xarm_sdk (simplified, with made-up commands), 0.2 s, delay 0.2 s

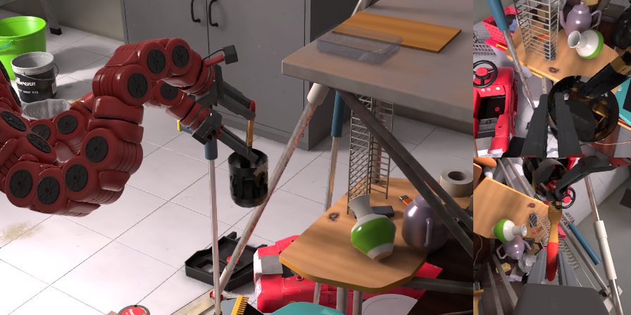R 665 -82 325, 68 30 -67, 11 86 50, 15. L 695 33 152, 74 -25 -63, -25 -96 8, 9. Camera 377 -1427 1015, 16 85 -50, 98 -21 -3
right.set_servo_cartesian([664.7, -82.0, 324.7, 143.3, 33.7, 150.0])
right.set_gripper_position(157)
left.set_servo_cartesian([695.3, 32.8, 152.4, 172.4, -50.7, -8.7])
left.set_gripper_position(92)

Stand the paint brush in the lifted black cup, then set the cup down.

right.set_servo_cartesian([664.7, -77.5, 327.2, 145.4, 36.1, 153.1])
right.set_gripper_position(0)
left.set_servo_cartesian([695.0, 32.6, 152.9, 172.3, -50.7, -8.6])
left.set_gripper_position(0)
